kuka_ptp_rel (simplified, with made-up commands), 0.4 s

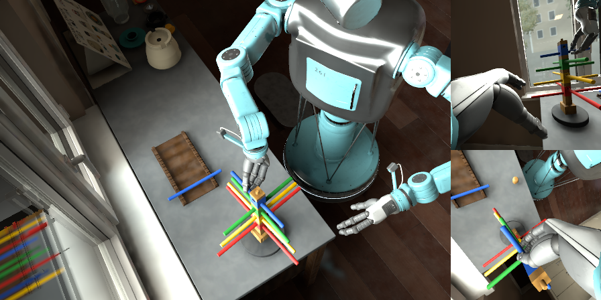R joints 107 -1 -73 51 82 -94 -125, 648 5 1010, 72 8 -69, -69 15 -70, 7, tips 14 36 124, 23 58 125, 6 58 126. L joints 31 81 -44 119 122 8 -15, 527 269 894, 40 -64 -65, -87 -4 -49, 96, tips 15 12 123, 21 -106 124, 4 -106 125. Torso joints 214. Base. Camera 1021 340 2094, -35 -37 -86, -58 80 -11

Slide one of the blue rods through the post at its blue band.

R: PTP_REL {A1 1.59, A2 -1.02, A3 -2.73, A4 -1.80, A5 2.64, A6 1.42, A7 -0.23}
R: GRIP(0.0)
L: PTP_REL {A1 0.03, A2 0.31, A3 0.11, A4 0.23, A5 0.09, A6 0.05, A7 0.15}
SET_torso({t1 -1.5})
